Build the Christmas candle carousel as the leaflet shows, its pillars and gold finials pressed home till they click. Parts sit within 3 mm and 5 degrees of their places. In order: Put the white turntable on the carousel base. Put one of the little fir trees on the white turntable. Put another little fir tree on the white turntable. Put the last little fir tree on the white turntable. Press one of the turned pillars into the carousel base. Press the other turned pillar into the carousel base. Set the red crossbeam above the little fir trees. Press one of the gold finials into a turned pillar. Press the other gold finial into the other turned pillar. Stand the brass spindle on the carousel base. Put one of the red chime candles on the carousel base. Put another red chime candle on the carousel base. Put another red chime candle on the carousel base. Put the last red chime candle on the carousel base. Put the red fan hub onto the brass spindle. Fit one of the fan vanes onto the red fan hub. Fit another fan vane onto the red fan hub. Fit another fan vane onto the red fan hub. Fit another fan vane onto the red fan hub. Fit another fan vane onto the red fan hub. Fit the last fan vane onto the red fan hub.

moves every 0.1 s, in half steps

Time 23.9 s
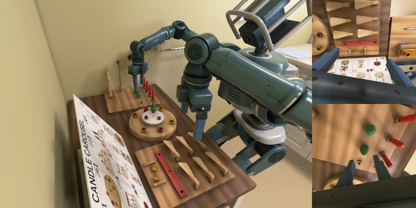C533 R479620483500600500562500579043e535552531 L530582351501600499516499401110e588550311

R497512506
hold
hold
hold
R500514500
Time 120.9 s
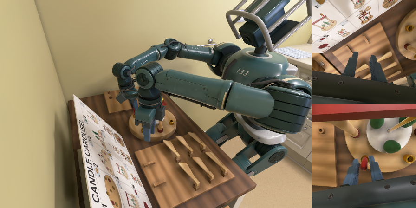C533 R479624432520597515560500420024e521564476 L500602359500600499533501595028e567548325

R493472495
R490452492
R488442492
R490446507501498499506
R495458534503494494500
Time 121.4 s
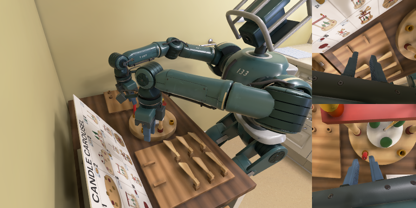C533 R477612431520597515560500420027e523561471 L500602359500600499533501595028e567548325

R498474566508490490500
R502490592514484485500
R509502605516480482500
R510508610518478481500
R510510612518478481500e497492554
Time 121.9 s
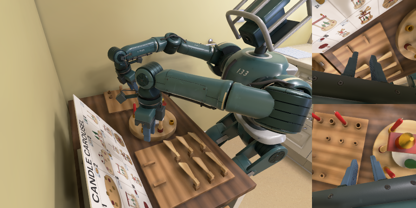C533 R478609455529591530572500430030e522558484 L500602359500600499533501595028e567548325

R510512612519478483500
R511512611521478484500
R510516610521478484500
R508518611522478486500
R508518611522478486500
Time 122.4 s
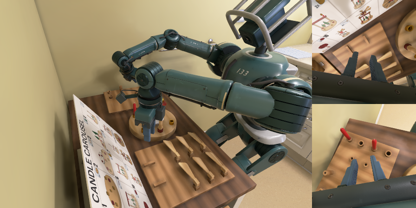C533 R480613486533578553584500446030e522557499 L500602359500600499533501595028e567548325

R510520604521480487500
R511522595520482490500
R510522577516486494500
R510520553507492496500
R508516530
